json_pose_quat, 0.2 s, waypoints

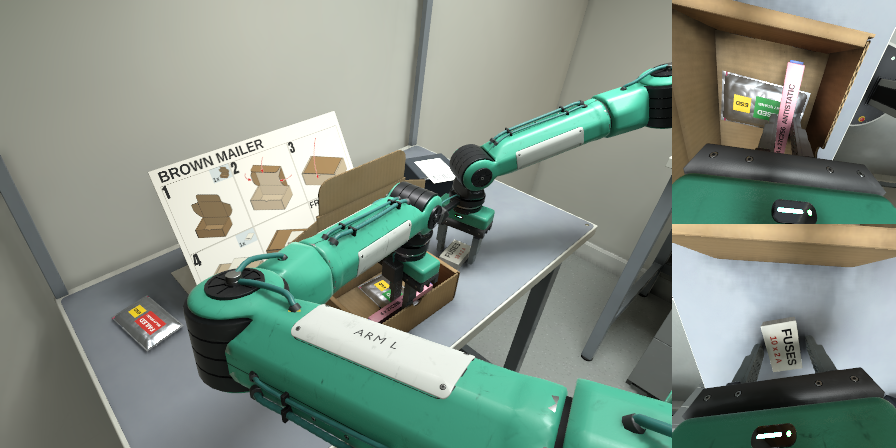R 574 -213 20, 0 0 -100, 98 22 -1, 63. L 541 -2 35, 0 0 -100, -100 1 0, 19. Base. Camera 164 476 646, 62 -52 -59, -64 -76 0
{"right": {"position": [0.574, -0.213, 0.020], "rotation": [0.001, -0.625, -0.781, 0.002], "gripper": 0.063}, "left": {"position": [0.541, -0.002, 0.035], "rotation": [0.000, -0.705, 0.710, -0.002], "gripper": 0.019}, "base": [0.000, 0.000, 0.000]}

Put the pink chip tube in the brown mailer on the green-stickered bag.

{"right": {"position": [0.574, -0.214, 0.016]}, "left": {"position": [0.540, -0.003, 0.033], "gripper": 0.018}}
